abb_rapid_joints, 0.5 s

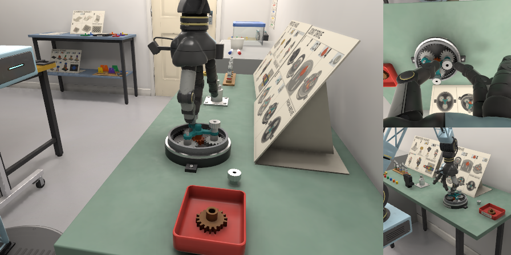R joints 1 31 13 116 -13 36 -60, 634 78 93, -1 0 -100, 17 99 0, 32, tips 0 -29 176, 30 123 158, 0 27 178, -30 119 162. Torso joints 471. Camera 681 -533 313, -7 91 -40, 100 8 1
MoveAbsJ [0.9,30.5,12.8,115.5,-12.7,35.7,-59.6], vmax, fine, tool0;
g_MoveTo 31.9;
Set_thumb [0.0,-28.6,175.8];
Set_index [30.3,123.3,158.4];
Set_middle [0.0,26.7,178.2];
Set_ring [-30.3,119.5,161.6];
Set_torso [471.0];

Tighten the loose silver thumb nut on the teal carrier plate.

MoveAbsJ [10.9,32.1,25.1,115.8,-23.1,37.2,-97.5], vmax, fine, tool0;
g_MoveTo 32.1;
Set_thumb [0.0,-28.9,175.9];
Set_index [30.3,124.6,157.6];
Set_middle [0.0,26.3,177.8];
Set_ring [-30.3,124.4,156.4];
